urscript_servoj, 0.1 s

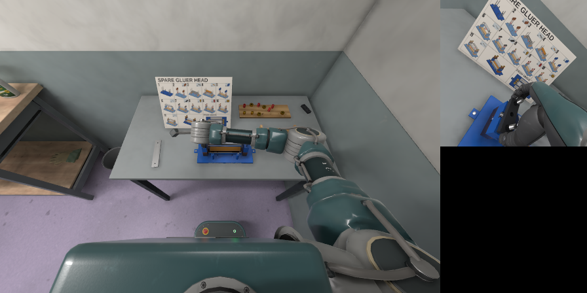R joints 58 17 -88 98 22 -82 84, 518 77 132, 0 0 -100, 100 1 0, 68, tips 15 5 125, 23 89 125, 6 89 125, -10 43 56, -22 41 51. Torso joints 829. Base. Head 0 60. Camera 121 -3 734, 50 0 -86, 0 -100 0
servoj([1.0176, 0.3044, -1.5339, 1.7070, 0.3823, -1.4272, 1.4694])
rq_move(74)
set_thumb([0.015, 0.005, 0.125])
set_index([0.023, 0.089, 0.125])
set_middle([0.006, 0.089, 0.125])
set_ring([-0.010, 0.043, 0.056])
set_little([-0.022, 0.041, 0.051])
set_torso([0.829])
set_base([0.000, 0.000, 0.0000])
set_head([-0.0013, 1.0403])

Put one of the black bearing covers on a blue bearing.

servoj([1.0003, 0.2998, -1.5422, 1.6885, 0.3632, -1.4074, 1.4751])
rq_move(114)
set_thumb([0.017, 0.042, 0.119])
set_index([0.022, 0.068, 0.124])
set_middle([0.005, 0.071, 0.122])
set_little([-0.021, 0.041, 0.051])
set_base([0.000, 0.000, 0.0003])
